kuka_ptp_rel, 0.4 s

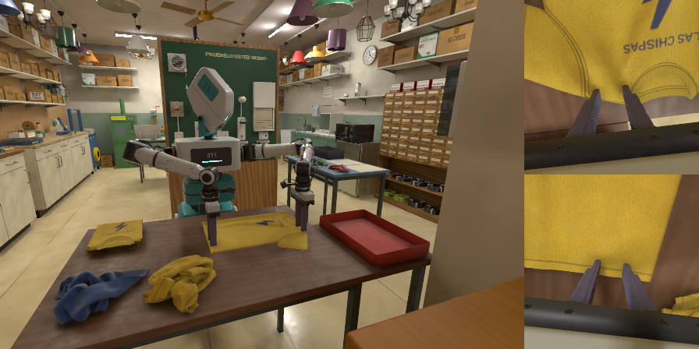R joints 106 19 -113 85 -74 74 -27, 499 -80 815, 1 0 -100, 100 -3 1, 40. L joints 104 49 -112 87 100 -80 -57, 516 309 814, 0 0 -100, -100 4 0, 40. Torso joints 251. Base. Camera 1429 -247 1306, -90 36 -24, 37 93 0

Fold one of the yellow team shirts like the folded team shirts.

R: PTP_REL {A1 -0.11, A2 -0.25, A3 0.05, A4 -0.45, A5 0.13, A6 0.16, A7 -0.15}
R: GRIP(30.3)
L: PTP_REL {A1 -0.06, A2 0.13, A3 0.08, A4 0.12, A5 -0.07, A6 0.11, A7 0.00}
L: GRIP(32.7)
